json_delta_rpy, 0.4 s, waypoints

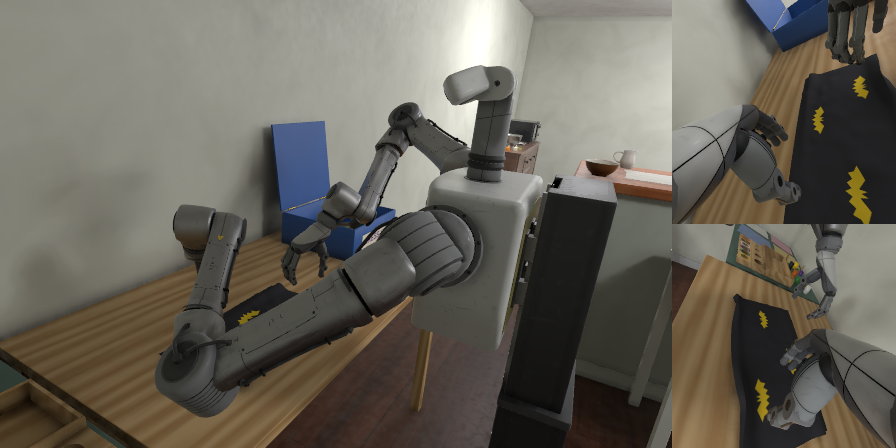R 488 -107 909, -3 -5 -100, 56 83 -6, 68, tips 12 9 134, 24 93 135, 7 93 135, -11 94 131. L 619 128 908, -4 5 -100, -60 80 7, 69, tips 12 -8 134, 25 -93 135, 7 -93 135, -11 -94 131. Base. Camera -94 855 1426, 44 -84 -31, -87 -49 7

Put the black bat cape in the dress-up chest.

{"right": {"position": {"x": -28.7, "y": 77.2, "z": -48.0}, "rotation": {"roll": 2.2, "pitch": -1.4, "yaw": 26.5}, "thumb": {"thumb_x": 0.2, "thumb_y": 0.0, "thumb_z": 0.0}, "index": {"index_x": 0.0, "index_y": -0.6, "index_z": 0.0}, "middle": {"middle_x": 0.0, "middle_y": -0.6, "middle_z": 0.1}, "ring": {"ring_x": 0.1, "ring_y": -0.7, "ring_z": 0.0}}, "left": {"position": {"x": 20.0, "y": -76.8, "z": -48.7}, "rotation": {"roll": -2.2, "pitch": -1.5, "yaw": -25.4}, "thumb": {"thumb_x": -0.2, "thumb_y": -0.8, "thumb_z": 0.0}, "index": {"index_x": 0.0, "index_y": -0.1, "index_z": 0.0}, "middle": {"middle_x": 0.0, "middle_y": -0.1, "middle_z": 0.0}, "ring": {"ring_x": 0.0, "ring_y": 0.4, "ring_z": 0.0}}}
